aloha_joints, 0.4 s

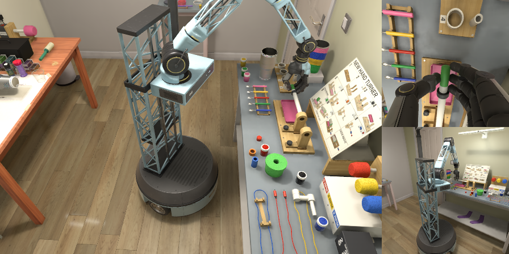R joints -34 38 -1 103 1 40 5, 618 361 127, -1 -1 -100, 89 46 -1, 15, tips 0 -21 175, 30 18 178, 0 17 178, -30 18 178. Torso joints 531. Base. Camera 743 -1064 1132, -35 62 -70, 88 47 -3
[-0.593, 0.669, -0.023, 1.792, 0.018, 0.691, 0.082, 0.10, 0.000, -0.021, 0.175, 0.030, 0.018, 0.178, 0.000, 0.017, 0.178, -0.030, 0.018, 0.178, 0.531, 0.000, 0.000, 0.000]

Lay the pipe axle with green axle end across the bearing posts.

[-0.540, 0.662, -0.024, 1.806, 0.013, 0.685, 0.033, 0.00, 0.000, 0.007, 0.162, 0.030, 0.002, 0.172, 0.000, 0.002, 0.172, -0.030, 0.003, 0.172, 0.531, 0.000, 0.000, 0.000]
